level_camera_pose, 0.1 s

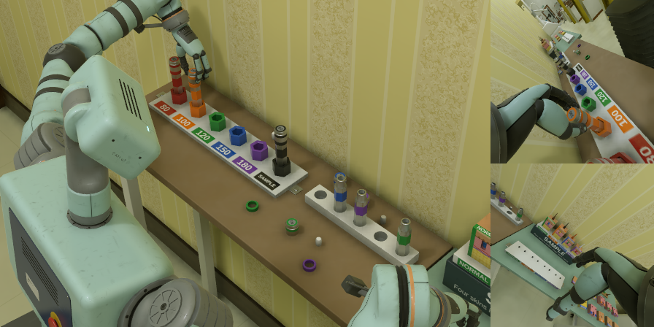R 207 908 633, 0 100 0, 82 0 57, 81, tips 13 -10 103, 18 89 104, 3 90 105. L -174 1111 1526, 0 100 -1, -75 0 66, 26, tips 12 -19 104, 20 -58 106, 5 -57 105. Base. Camera 1237, -3 67 74, 100 5 0
R552727408500600500582500557081t500500500i500500500m500500500 L457778632500600499425500566026t500500500i500500500m500500500 B500500500

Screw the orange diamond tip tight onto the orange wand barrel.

L457778632500600499407500536031t500502500i500497500m500497500
